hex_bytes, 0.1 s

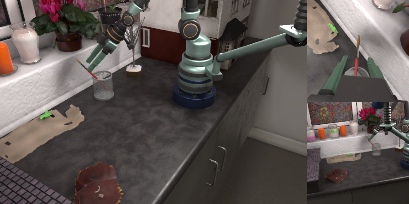R -242 427 963, -67 75 -2, -25 -20 95, 46. Camera 584, 0 53 85, 100 0 0

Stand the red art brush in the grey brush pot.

8098097D78077F68016BD
